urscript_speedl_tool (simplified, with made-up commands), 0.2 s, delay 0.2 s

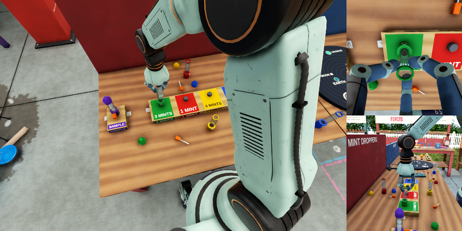R -62 546 409, 1 100 0, 95 -1 -30, 19, tips 0 -17 145, 18 5 146, -12 12 145. Base. Head -14 62. Camera 685, 0 88 47, 100 0 0

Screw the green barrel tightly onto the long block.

speedl(in_tool([-0.004, 0.002, 0.010, 0.00, 0.01, -0.61]), a=5)
rq_move(248)
set_thumb([0.000, 0.000, 0.000])
set_index([-0.003, 0.008, -0.001])
set_middle([-0.003, -0.007, -0.004])
set_base([0.000, 0.000, 0.00])
set_head([0.00, 0.00])
